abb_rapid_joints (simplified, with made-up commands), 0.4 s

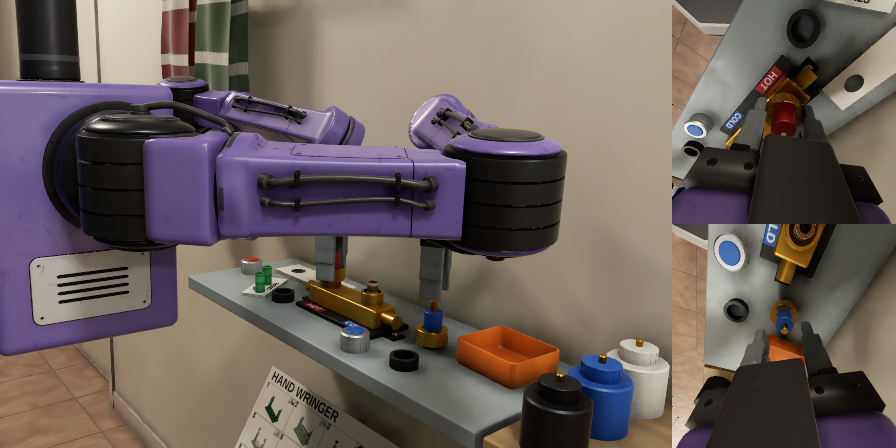R joints 90 45 94 104 -50 -116 -27, 491 -157 89, 0 0 -100, 82 58 0, 42. L joints 100 28 80 103 -51 -100 -130, 457 45 66, 0 0 -100, 81 58 0, 43. Torso joints 692. Base. Camera -95 -771 347, 55 81 -21, 83 -56 3
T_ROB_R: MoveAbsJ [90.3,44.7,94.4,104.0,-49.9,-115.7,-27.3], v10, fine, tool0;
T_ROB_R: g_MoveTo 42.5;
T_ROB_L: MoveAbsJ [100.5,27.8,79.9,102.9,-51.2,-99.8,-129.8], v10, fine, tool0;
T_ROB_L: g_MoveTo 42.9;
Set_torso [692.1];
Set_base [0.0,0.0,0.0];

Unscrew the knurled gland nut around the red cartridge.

T_ROB_R: MoveAbsJ [90.2,44.8,94.4,104.0,-49.9,-115.7,-27.4], v10, fine, tool0;
T_ROB_L: MoveAbsJ [109.5,25.7,70.2,102.9,-48.1,-90.3,-77.9], v100, fine, tool0;
T_ROB_L: g_MoveTo 32.8;
